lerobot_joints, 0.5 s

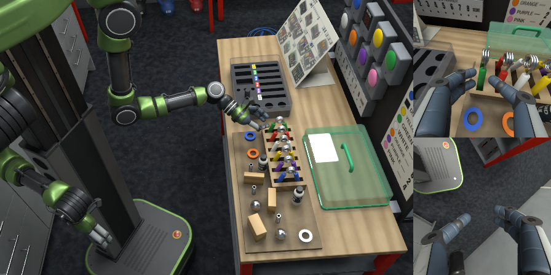R joints 3 -50 138 0 -108 0, 170 -225 957, 35 -2 -94, 94 -4 35, 40, tips 0 -29 145, 12 28 146, -12 28 146. L joints 46 -16 105 61 -59 36, 464 463 969, 69 47 -55, 56 -83 -2, 21, tips 0 20 146, 12 -18 147, -12 -18 147. Torso joints 768. Base. Camera 757 -470 2077, -33 54 -78, 89 46 -6
{"right_j1.pos": 2.8, "right_j2.pos": -49.9, "right_j3.pos": 138.1, "right_j4.pos": 0.0, "right_j5.pos": -107.7, "right_j6.pos": -0.2, "right_grip.pos": 31, "right_thumb_x.pos": 0.0, "right_thumb_y.pos": -29.1, "right_thumb_z.pos": 145.3, "right_index_x.pos": 11.5, "right_index_y.pos": 27.7, "right_index_z.pos": 146.3, "right_middle_x.pos": -11.5, "right_middle_y.pos": 27.7, "right_middle_z.pos": 146.3, "left_j1.pos": 45.8, "left_j2.pos": -16.3, "left_j3.pos": 104.6, "left_j4.pos": 61.3, "left_j5.pos": -59.4, "left_j6.pos": 35.8, "left_grip.pos": 17, "left_thumb_x.pos": 0.0, "left_thumb_y.pos": 19.7, "left_thumb_z.pos": 145.7, "left_index_x.pos": 11.5, "left_index_y.pos": -18.2, "left_index_z.pos": 146.7, "left_middle_x.pos": -11.5, "left_middle_y.pos": -18.2, "left_middle_z.pos": 146.7, "t1.pos": 768.5, "forward.pos": 0.0, "left.pos": 0.0, "turn_left.pos": 0.0}

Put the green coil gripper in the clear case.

{"right_j1.pos": 2.7, "right_j2.pos": -49.9, "right_j3.pos": 138.0, "right_j4.pos": 0.0, "right_j5.pos": -107.7, "right_j6.pos": 0.0, "right_grip.pos": 32, "right_thumb_x.pos": 0.0, "right_thumb_y.pos": -28.9, "right_thumb_z.pos": 144.9, "right_index_x.pos": 11.5, "right_index_y.pos": 28.0, "right_index_z.pos": 146.4, "right_middle_x.pos": -11.5, "right_middle_y.pos": 28.0, "right_middle_z.pos": 146.4, "left_j1.pos": 45.4, "left_j2.pos": -14.9, "left_j3.pos": 101.0, "left_j4.pos": 61.7, "left_j5.pos": -58.4, "left_j6.pos": 33.6, "left_grip.pos": 16, "left_thumb_x.pos": 0.0, "left_thumb_y.pos": 19.6, "left_thumb_z.pos": 145.9, "left_index_x.pos": 11.5, "left_index_y.pos": -18.3, "left_index_z.pos": 147.0, "left_middle_x.pos": -11.5, "left_middle_y.pos": -18.3, "left_middle_z.pos": 147.0, "t1.pos": 768.5, "forward.pos": 0.0, "left.pos": -0.1, "turn_left.pos": 0.0}
